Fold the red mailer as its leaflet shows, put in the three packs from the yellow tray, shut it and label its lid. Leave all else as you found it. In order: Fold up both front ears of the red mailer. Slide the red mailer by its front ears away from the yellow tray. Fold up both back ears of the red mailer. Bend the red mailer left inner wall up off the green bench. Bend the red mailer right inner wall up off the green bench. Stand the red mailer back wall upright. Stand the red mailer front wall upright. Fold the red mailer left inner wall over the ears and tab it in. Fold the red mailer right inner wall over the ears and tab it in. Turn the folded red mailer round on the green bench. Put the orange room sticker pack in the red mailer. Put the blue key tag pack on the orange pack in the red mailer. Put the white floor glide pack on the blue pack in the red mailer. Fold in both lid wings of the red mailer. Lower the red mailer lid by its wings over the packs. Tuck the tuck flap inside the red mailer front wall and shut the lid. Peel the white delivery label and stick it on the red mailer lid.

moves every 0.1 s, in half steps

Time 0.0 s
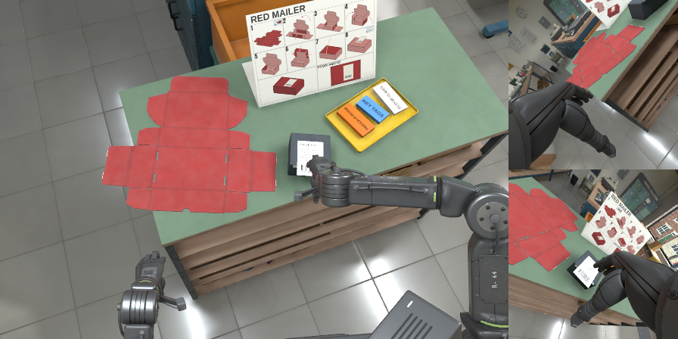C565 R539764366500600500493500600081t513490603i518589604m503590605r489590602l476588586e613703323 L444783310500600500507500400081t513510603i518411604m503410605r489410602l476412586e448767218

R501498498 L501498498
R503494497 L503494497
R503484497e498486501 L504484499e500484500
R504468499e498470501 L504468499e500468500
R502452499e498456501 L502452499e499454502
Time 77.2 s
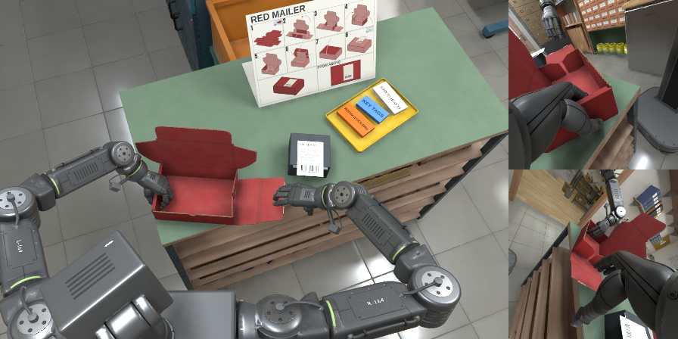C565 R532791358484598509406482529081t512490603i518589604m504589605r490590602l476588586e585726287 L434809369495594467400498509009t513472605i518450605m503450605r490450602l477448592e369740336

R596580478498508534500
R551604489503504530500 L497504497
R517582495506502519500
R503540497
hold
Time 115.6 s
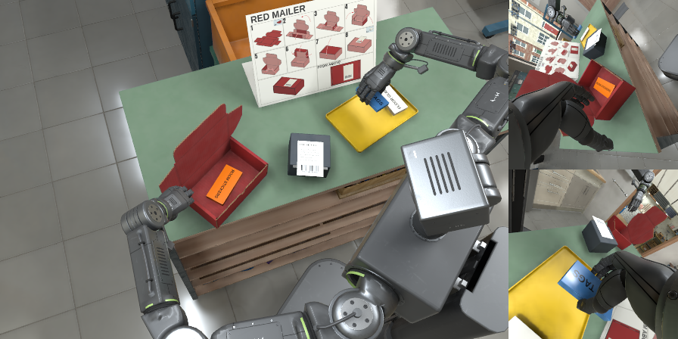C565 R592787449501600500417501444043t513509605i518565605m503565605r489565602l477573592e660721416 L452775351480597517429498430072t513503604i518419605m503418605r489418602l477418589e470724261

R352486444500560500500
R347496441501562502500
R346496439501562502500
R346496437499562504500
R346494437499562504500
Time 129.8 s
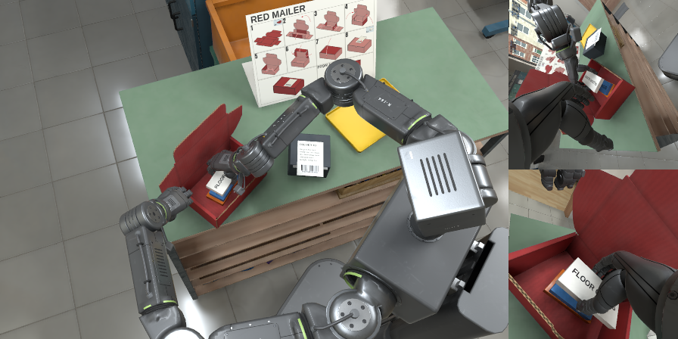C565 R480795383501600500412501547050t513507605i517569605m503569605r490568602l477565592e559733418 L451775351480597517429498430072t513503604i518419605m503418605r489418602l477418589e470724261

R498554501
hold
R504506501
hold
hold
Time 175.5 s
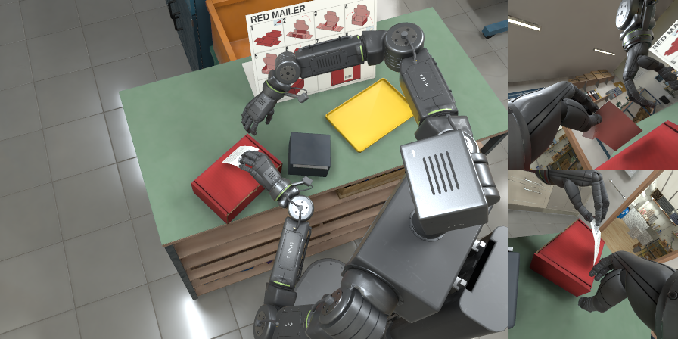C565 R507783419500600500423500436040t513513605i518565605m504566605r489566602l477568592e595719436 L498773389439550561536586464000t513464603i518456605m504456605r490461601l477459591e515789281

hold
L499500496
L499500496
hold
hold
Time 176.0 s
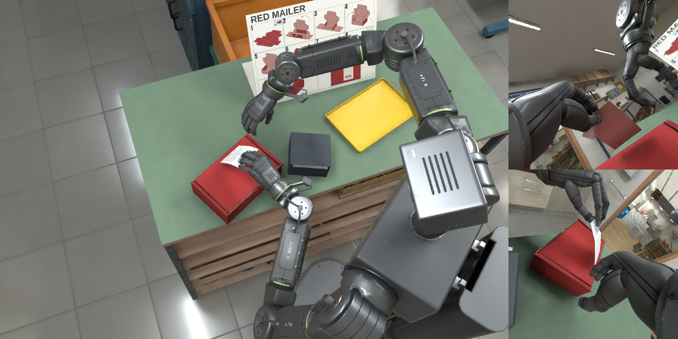C565 R507783419500600500423500436040t513513605i518565605m504566605r489566602l477568592e595719436 L498773389439550561536586464000t513464603i518456605m504456605r490461601l477459591e515789281

L497514497501502502500
L494528495
L500540492500504500500
R495498491 L508544485
R475502464 L518552478
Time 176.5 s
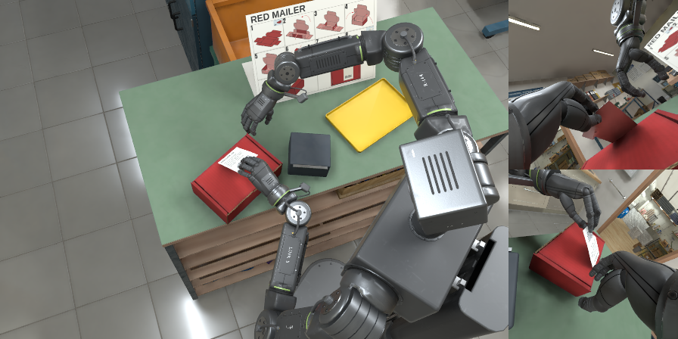C565 R507783419500600500423500436040t513513605i518565605m504566605r489566602l477568592e594719436 L498779388440550562535586464000t513464603i518456605m504456605r490461601l477459591e516790278

R453504433500504500500e444492487 L524556474e514506475
R436508410500506500500e423488481 L522556477e513504480
R430510404500506500500e417488474 L515550481e510504485
R436522410500506500500e419498472 L511532486e508502491
R446536424e424512470
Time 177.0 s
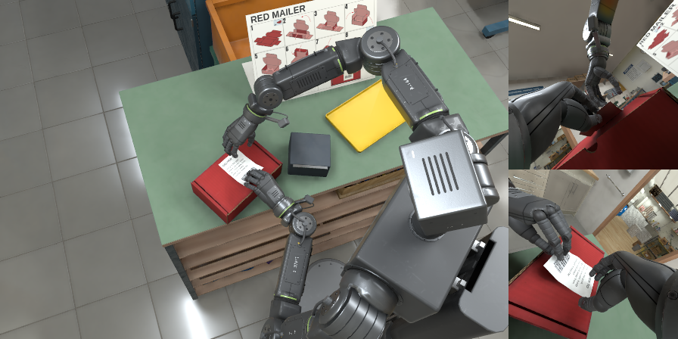C565 R493787401501600500421500439040t513513605i518565605m504566605r489566602l477568592e579717432 L502791383440550562535587464000t514464603i518456605m504456605r490460602l477459591e519791273

R466548449e447520476 L503504497
R486548475501502502500e473526487 Lt502489496r500503499
R498534492e490520495
hold
Lt502488495i499510496r501504498
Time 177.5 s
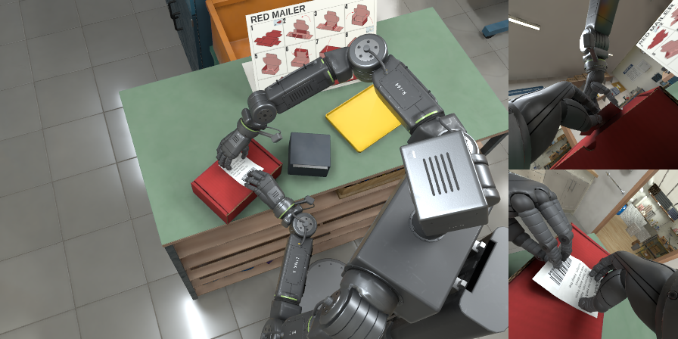C565 R489793396500600500420500440040t512512604i518565605m503565605r489566602l477568592e572720429 L502791383440550562535586464000t513465604i518457605m504457605r489460602l477459591e519791273

Ri500501500
Rm500501501
Rt501502500 Lt501490496i499507497m500504498r501503499
Ri500502500 L500496500t500497499i499502499m500501499r500501500
L500494500t500501500i500499500m500499500r500499500l500499500
Rm500502501 L498494501t500501500i500498500m500498500r500498500l500498500
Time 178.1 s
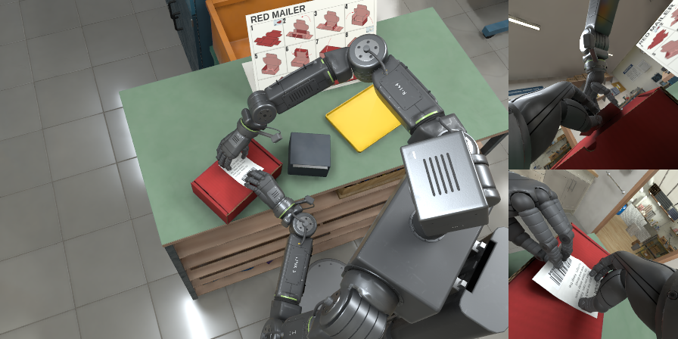C565 R489793396500600500420500440041t512512604i518566605m504565605r489566602l477568592e572720429 L502791383440550562535586463000t513466604i518456605m503456605r489460602l477459591e518791273

L498494501t500502500i500498500m500498500r500497500l500497500
Rt501503500 L500494500t500503500i500497500m500497500r500497500l500497500
L500492500t500506500i500493500m500494500r500493500l500495500
Lt500512500i500489500m500490500r500486501l499486500
Ri500499500m499503502 L499494498t500513500i500491500m500491501r500488500
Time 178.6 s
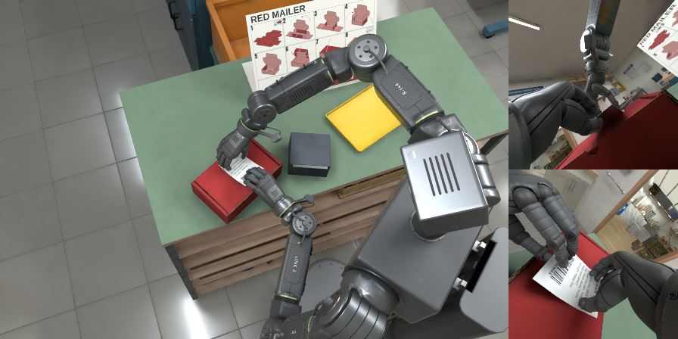C565 R489793396500600500420500440041t512512604i518566605m504565605r489566602l477568592e572720429 L502790384440550562535586464011t513473604i518449605m503449604r489452602l477452591e518791274

L499496498t500511500r500492500
Lt499508500r500496500l500495500
Rt501504500
L501498498t499502500
Lt499500500
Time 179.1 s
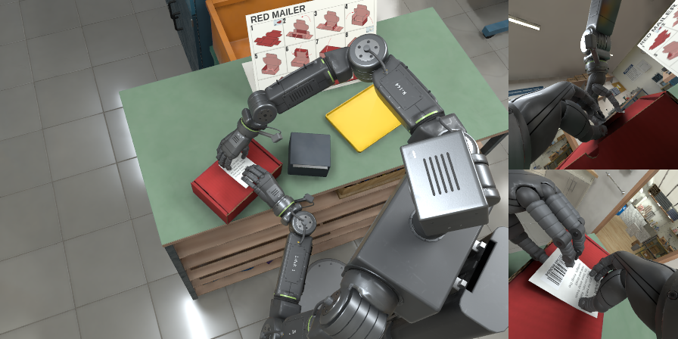C565 R489793396499600500420500439040t512512605i518565605m503565605r489566602l477568592e572720429 L501789384440550562535587464028t513484604i518444605m503444605r489443602l476441592e518791274

Lt499499500
Rm499504502 L501498496t499497500
L507498489t500495500
Rm500504502 L516496483t500495500
L522496477
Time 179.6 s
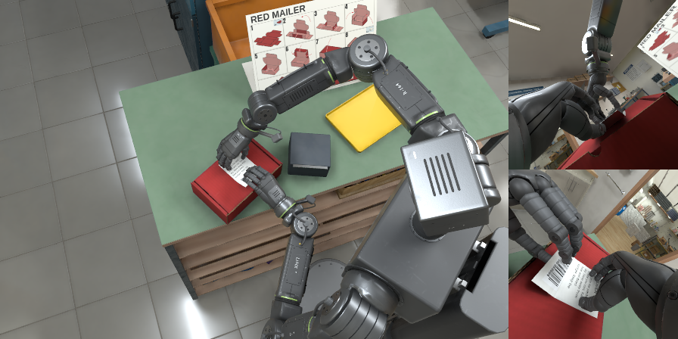C565 R490793396499600500420499440039t512513605i518565605m503565605r489566602l477568592e572720429 L503789382440550562535586463024t512480604i518444605m503444605r489443602l476441592e519791273

L523492472
L516480447
L508464421e488484431
R505498496m500505501 L488454401e473472410
R510488491 L466454398e461460405
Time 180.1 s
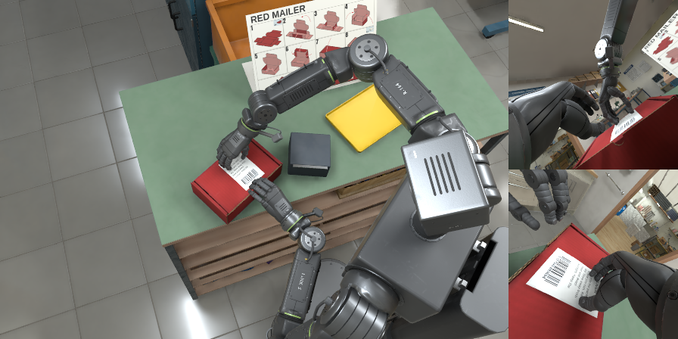C565 R490793396499600500420499440039t513514605i518565605m503565605r489566602l477568592e573720429 L506784372440550562535586463022t512478604i518444605m503444605r489443602l476441592e518789261

R524486476t501500500 L441458405e451450406
R539488463t500498500m500500501 L424462414e444438410
R539504463m500497499 L415464419e442426415
R528516475t499498500m500496499 L415466425e445420420
R515508487 L439476447e463440446
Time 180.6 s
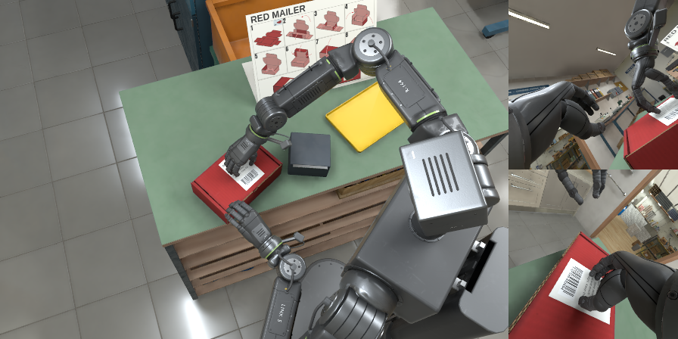C565 R496793390500600500420500440040t513514605i518565605m503567606r489566602l477568592e575716430 L489775350441551563535586463022t512478604i518444605m503444605r489443602l476441592e506775240

R511490488 L469486474e484468474
R523484479 Le496492495
R538490466
R538506466
R526518476
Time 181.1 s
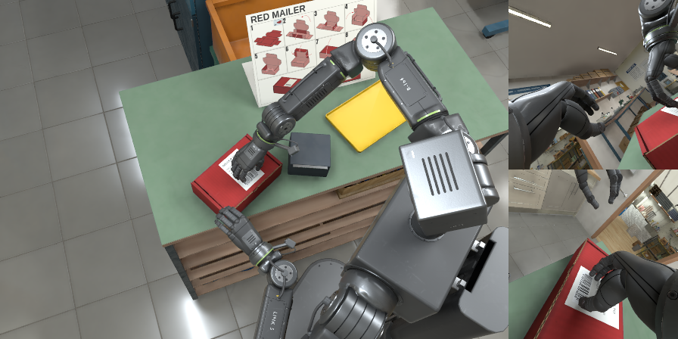C565 R500792386500600500420500440040t513513605i518565605m503566605r489566602l477568592e575711430 L485773347440550562535586464022t512478604i518444605m503444605r489443602l476441592e504771237

R513520488
R505506496 L500500500
R509470503
R519432513
R539418532e567468522
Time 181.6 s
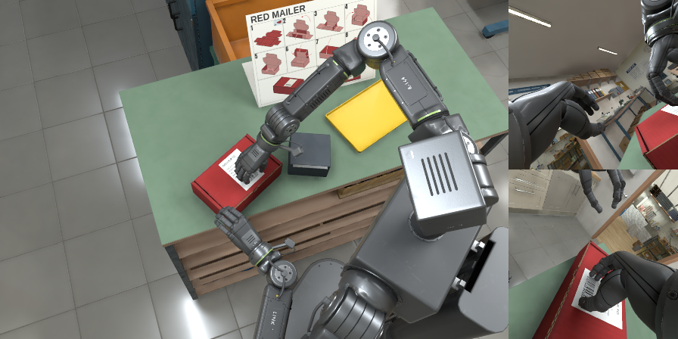C565 R503789385500600500420500440040t513513605i518565605m503566605r489566602l477568592e578709431 L485774347440550562535586464022t512478604i518444605m503444605r489443602l476441592e504771237

R561430553e596476528
R579448568e610492528
R585456575e619502523
R585458577e622508516
R582462574e615512508
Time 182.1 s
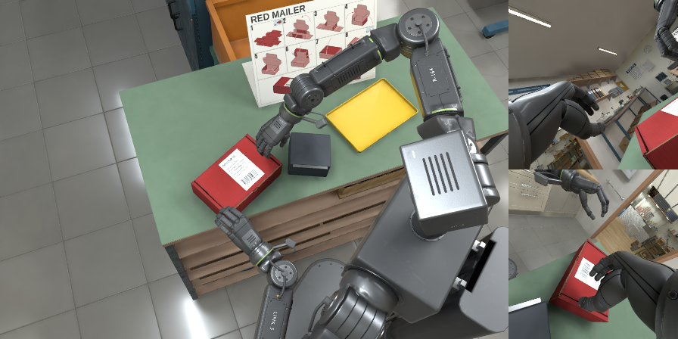C565 R518777399499600500420499440040t513513605i518565605m503566605r489566602l477568592e602707436 L485773347440550562535586464022t512478604i518444605m503444605r489443602l476441592e504771237

R560474553
R533486526
hold
hold
hold
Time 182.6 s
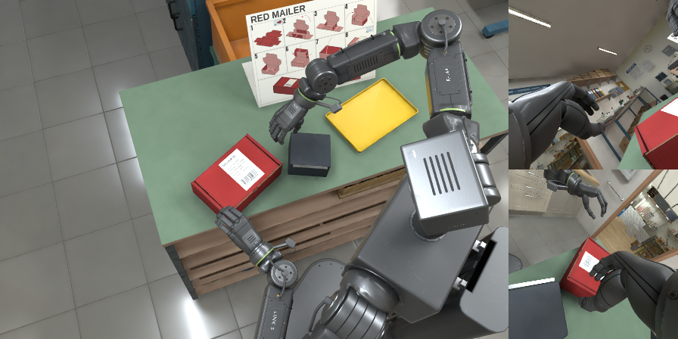C565 R526773406500600500420500440040t513513605i518565605m503566605r489566602l477568592e613708436 L485773347440550562535586464022t512478604i518444605m503444605r489443602l476441592e504771237

hold
hold
hold
hold
hold
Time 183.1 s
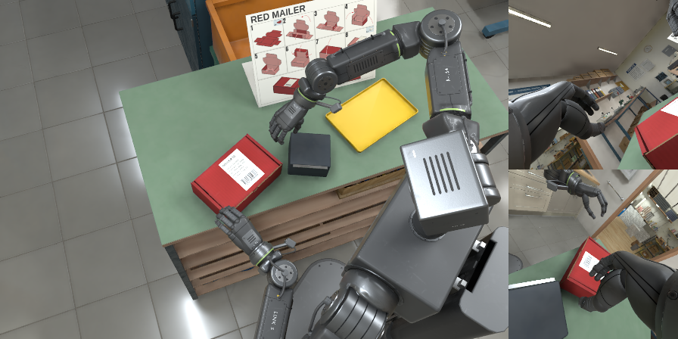C565 R526773406500600500420500440040t513513605i518565605m503566605r489566602l477568592e613708436 L485773347440550562535586464022t512478604i518444605m503444605r489443602l476441592e504771237

hold
hold
hold
hold
hold
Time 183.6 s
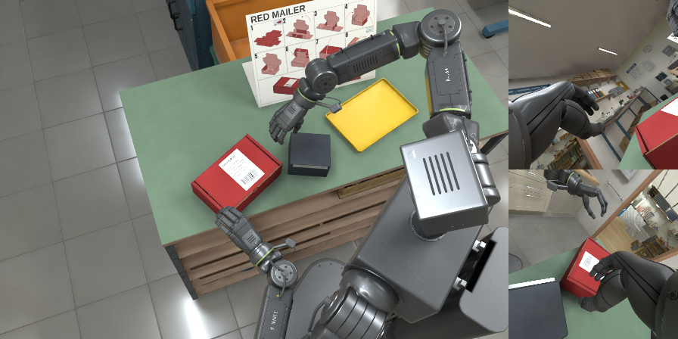C565 R526773406500600500420500440040t513513605i518565605m503566605r489566602l477568592e613708436 L485773347440550562535586464022t512478604i518444605m503444605r489443602l476441592e504771237

done
